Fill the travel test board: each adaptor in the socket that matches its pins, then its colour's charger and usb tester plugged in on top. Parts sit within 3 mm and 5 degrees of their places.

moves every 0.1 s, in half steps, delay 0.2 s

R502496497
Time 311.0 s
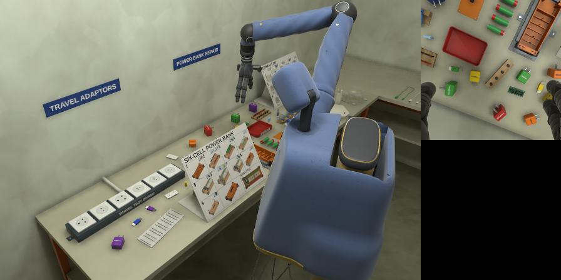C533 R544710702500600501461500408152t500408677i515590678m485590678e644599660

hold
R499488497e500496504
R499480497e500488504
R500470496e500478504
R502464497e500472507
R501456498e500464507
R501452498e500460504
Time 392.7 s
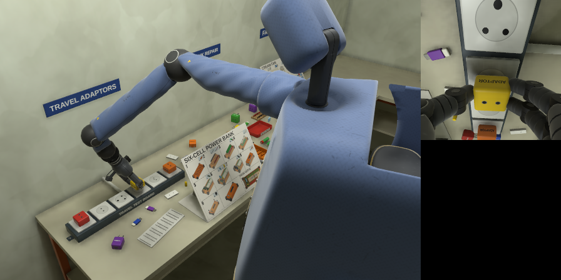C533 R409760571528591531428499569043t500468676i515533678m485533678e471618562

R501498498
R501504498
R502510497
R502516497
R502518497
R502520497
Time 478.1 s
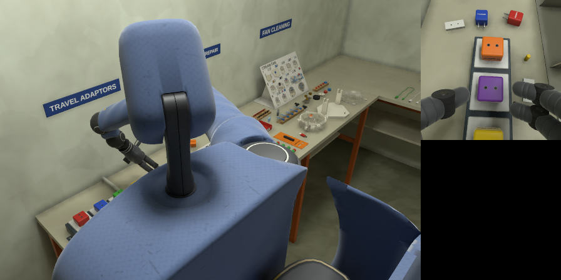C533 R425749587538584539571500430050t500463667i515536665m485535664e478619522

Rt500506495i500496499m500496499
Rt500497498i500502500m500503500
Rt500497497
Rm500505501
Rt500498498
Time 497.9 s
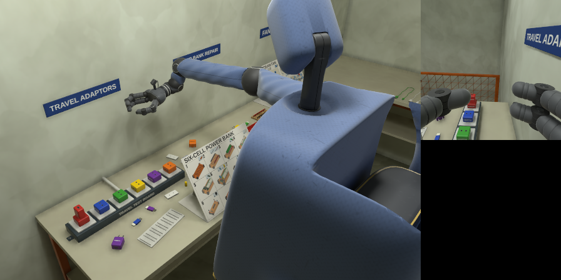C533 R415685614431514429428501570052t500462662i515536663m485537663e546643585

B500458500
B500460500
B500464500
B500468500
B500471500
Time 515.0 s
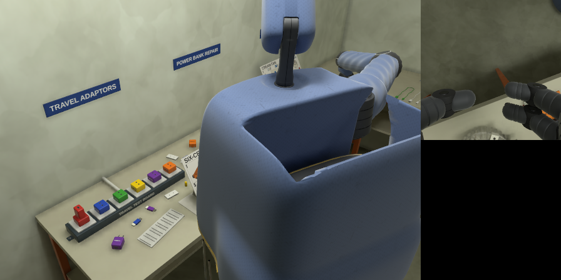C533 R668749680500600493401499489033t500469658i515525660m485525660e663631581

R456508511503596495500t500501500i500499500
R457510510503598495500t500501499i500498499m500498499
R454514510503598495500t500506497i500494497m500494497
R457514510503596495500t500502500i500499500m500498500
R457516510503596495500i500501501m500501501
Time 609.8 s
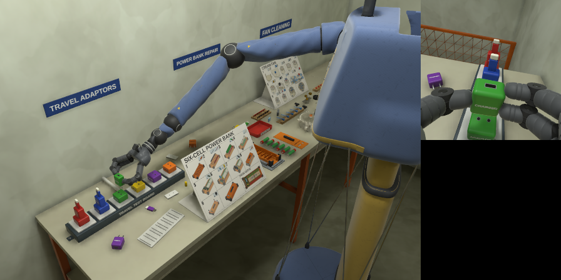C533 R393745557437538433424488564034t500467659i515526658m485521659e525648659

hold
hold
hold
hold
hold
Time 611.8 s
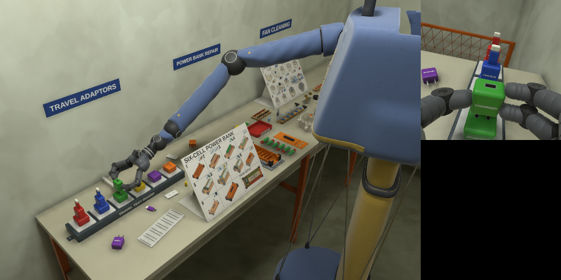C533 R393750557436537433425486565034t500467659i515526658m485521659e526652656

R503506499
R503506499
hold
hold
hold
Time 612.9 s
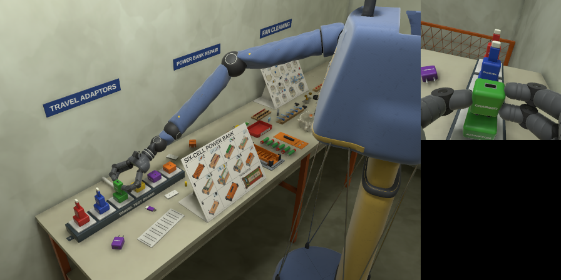C533 R393751557435538434426486565034t500467659i515526658m485521659e526652656

R502506501
R502508501
R500510500
R501498498
R502498501
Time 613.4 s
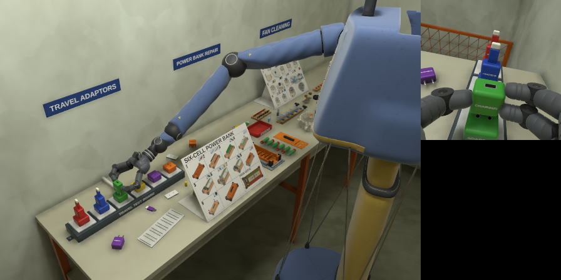C533 R393752557434536434427486566034t500467659i515526658m485521659e526654655

hold
hold
hold
hold
hold
R501494498
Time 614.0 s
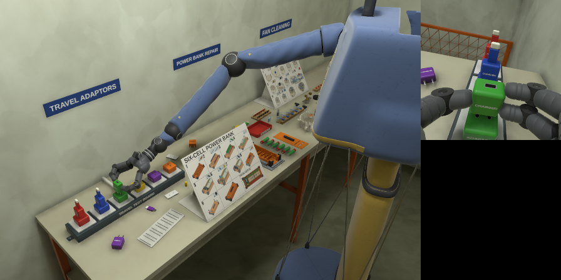C533 R392752557434537435427486566034t500467659i515526658m485521659e526653656

R503492499
R502490501503502499500
R502494504
R503498502
R504506500
R504506498
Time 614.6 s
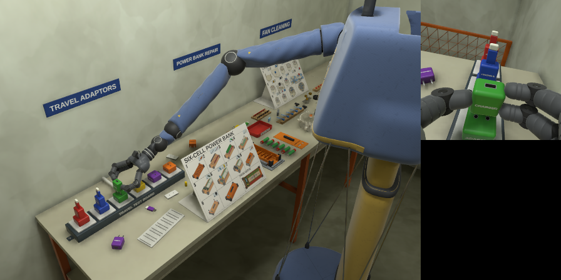C533 R392751557433538436427486567034t500467659i515526658m485521659e526651657

R504506498
hold
R501502498
hold
hold
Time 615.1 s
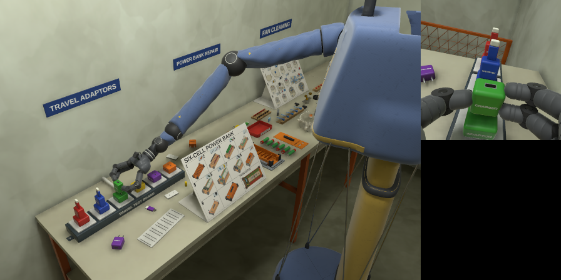C533 R393752558434538436427486567034t500467659i515526658m485521659e526653656

R501502498
R501508498
R501514498
R501516498
R502518497
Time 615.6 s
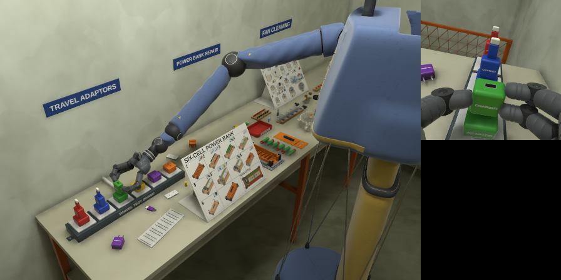C533 R393754558434538436427486567034t500467659i515526658m485521659e526654655

R504518498
R504520498
R503520499
hold
hold
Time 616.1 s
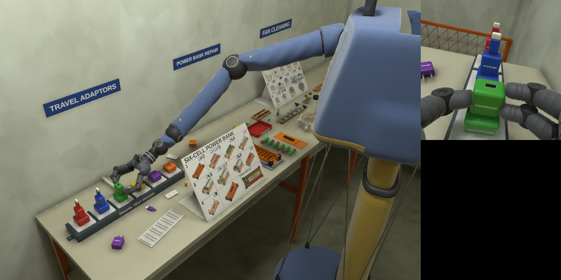C533 R393756558433538436427486567034t500467659i515526658m485522659e527657654

R504506498t500513495i500491497m500489496
R504500498t500500499i500499500m500499500
Rt500499501i500501500m500501500
R502500497500500500500t500498505i500503500m500503500
Rt500498506i500504500m500504500
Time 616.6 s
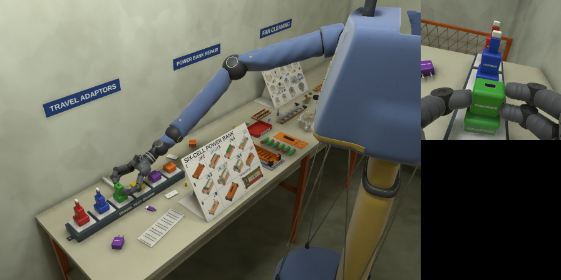C533 R393756558433538436427486567037t500465659i515527659m485522660e527656655

Rt500497508i500508504m500509500
R503496499t500496505i500508504m500513503
Rt500498501
Rt500500496m500506503
Rt500502494
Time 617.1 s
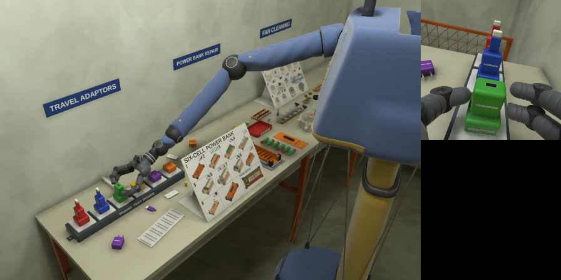C533 R393757557433538436427486567052t500461668i515535662m485535662e527656655

Rt500501495
R502498497
hold
hold
hold
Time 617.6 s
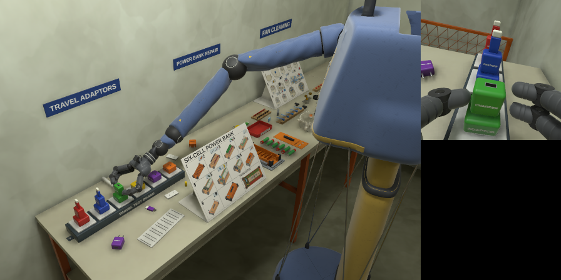C533 R393757557433538436427486567052t500462662i515536663m485536663e527656654

R510478506
R522458518
R540446539499502497500e492428560
R559450558500502493500e499418581
R573462577500502488500e511422599
R586480587500504484500
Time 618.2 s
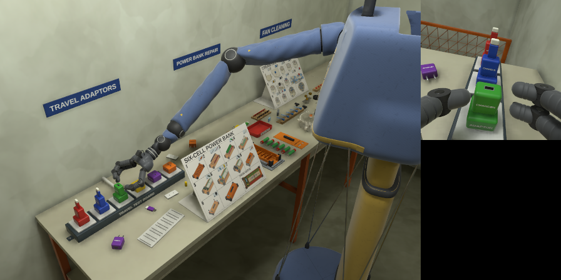C533 R398749563433539437428487568052t500462662i515536663m485536663e526642667

R592492593500506479500
R590496592500506477500
R587500593500506477500
R588500591500508477500
R588502591501510475500
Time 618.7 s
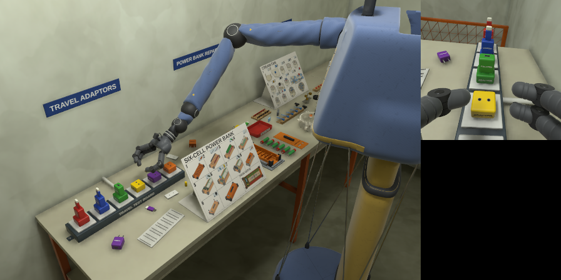C533 R420745587436549441431498572052t500462662i515536663m485536663e532624694

R590502592502510473500
R588502591503512472500
R590502592504514470500e538442557
R589500594504514470500e540440554
R588500591504516470500e541444549
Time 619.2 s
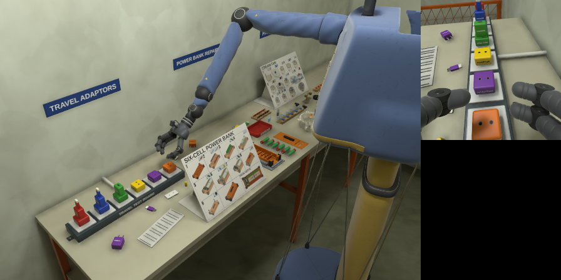C533 R446747615444565449442513580052t500462662i515536663m485536663e543610715

R590502592504518470500
R586500590506518471500
R587502593506520471500
R587502593508520470500
R586502590508520470500e563490562
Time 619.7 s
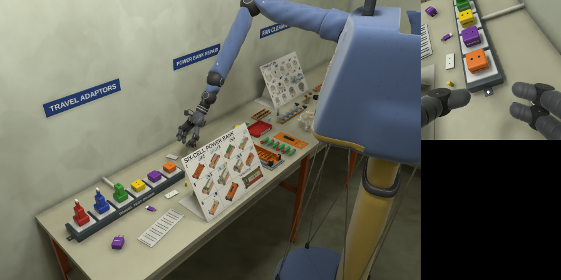C533 R466747638453578458458522588052t500462662i515536663m485536663e555597729

R584500586507522472500e586534587
R587504588507522472500e604564600
R585502592509522473500e606574592
R588502591511524474500e600570575
R588502591512524475500e580532554
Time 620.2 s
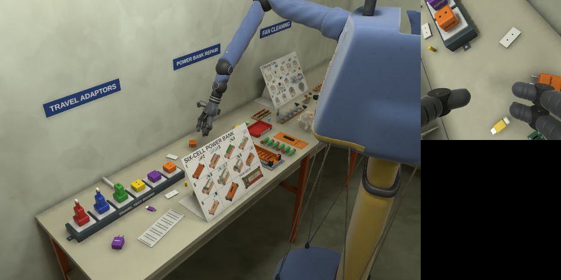C533 R490748665467591473484523596052t500462662i515536663m485536663e578604751

R587504588511524477500e567524539
R584496591511524477500e565514536
R590504592511524477500e561504531
R584500593514524480500
R589504594514524480500e561510526
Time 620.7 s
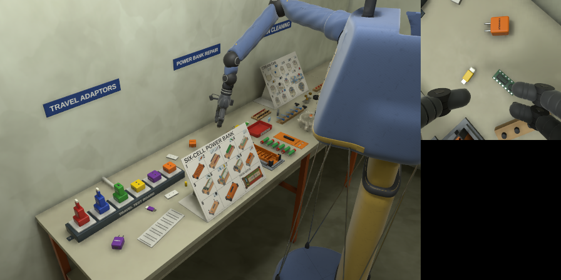C533 R511749688480597486507516598052t500462662i515536663m485536663e598610763

R590506592514522480500e568524531
R591508595513522482500
R587506593514522485500
R589520589514520485500
R585522589513518486500e567532521
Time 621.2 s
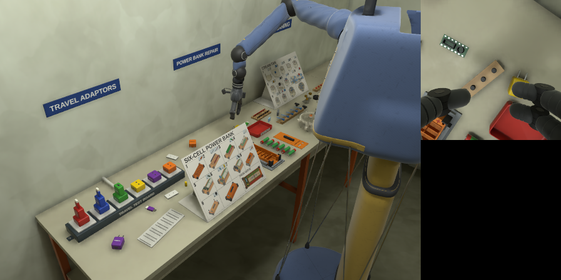C533 R534751714493600499529503596052t500462662i515536663m485536663e616611771

R583536588513516486500
R580548581513516489500
R566554569511514493500
R553556552509510493500
R532550528505506496500
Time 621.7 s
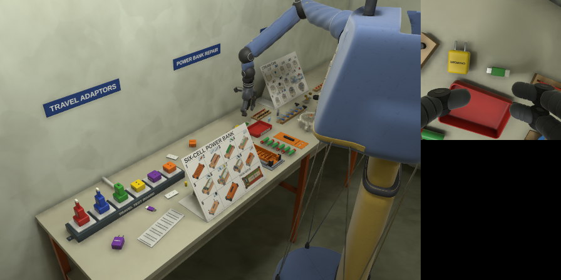C533 R555761737504599509543490590052t500462662i515536663m485536663e631618775

R515542511504502498500
R504526500
R501512498
R501502498e507516500
Re509514501
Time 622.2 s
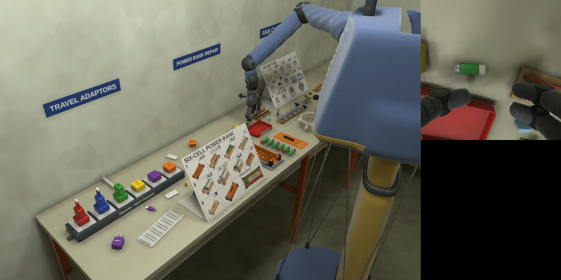C533 R561772743507599512546486588052t500462662i515536663m485536663e630623775

hold
hold
hold
hold
hold
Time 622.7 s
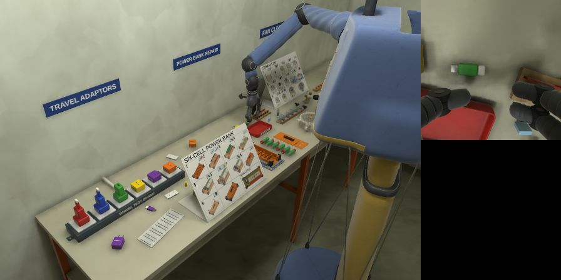C533 R561772743507599512546486588052t500462662i515536663m485536663e631625775

hold
hold
hold
R500496496
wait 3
R499498497500502500500t500507497i500492497m500493497
R498500496500504500500t500502500i500498499m500498499
R499508495502504501500t500510498i500492498m500492498
R499518495502504501500t500503499i500496499m500496499
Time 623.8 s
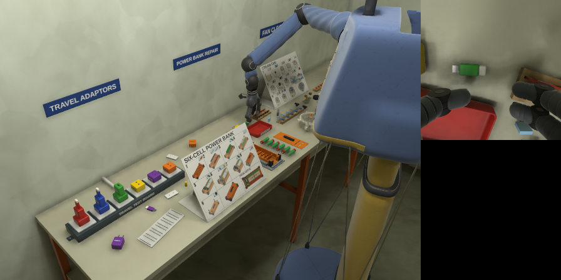C533 R560772743507599512547486587044t500466660i515532661m485533661e631625775

R500524496t500507498i500494499m500493499
R499524497500502500500t500506496i500490497m500490496
R499520497t500513494i500485495m500485494
R499516497t500499500i500499500m500498500
R502512497t500504499i500497499m500497499
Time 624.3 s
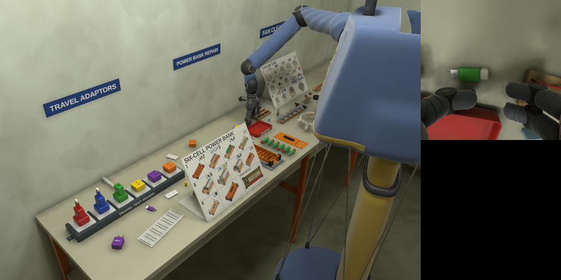C533 R560778743507599512549486586028t500474657i515524659m485524659e628628774

R501508498t500494504i500507503m500507503
R501504498t500497502m500505502
hold
hold
hold
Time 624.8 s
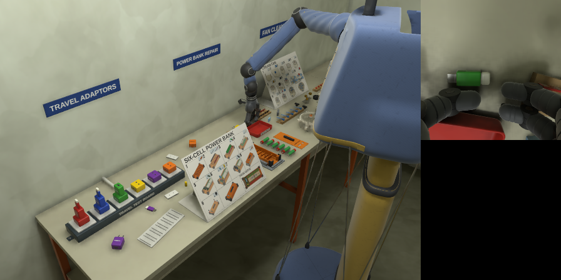C533 R560781743507599512549486586029t500473658i515524660m485524660e628630774

Ri500501500
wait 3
R496498500
R491498504
R484496507
R481496509e483494497
R478496510e481496496
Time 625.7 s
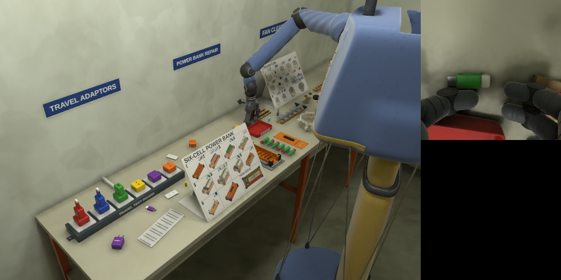C533 R558781744507599512549486586030t500473658i515526660m485525660e627630773

R478496510
R482498508
R488496505
R496492502
R504484498
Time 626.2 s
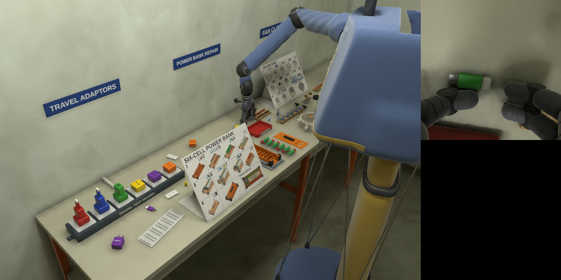C533 R552781747507599512549486586030t500473658i515526660m485525660e623629773

R505470496
R502460497
R499466497
R500478496
hold
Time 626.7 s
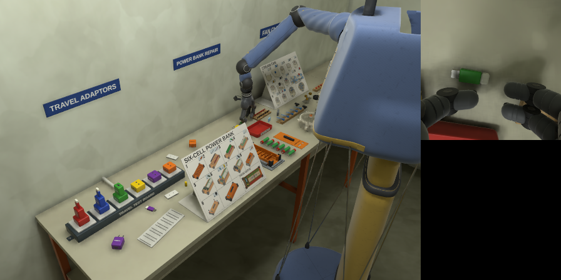C533 R553775747507599512549486586030t500473658i515526660m485525660e625626773

hold
hold
R501496498
hold
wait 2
R501474498
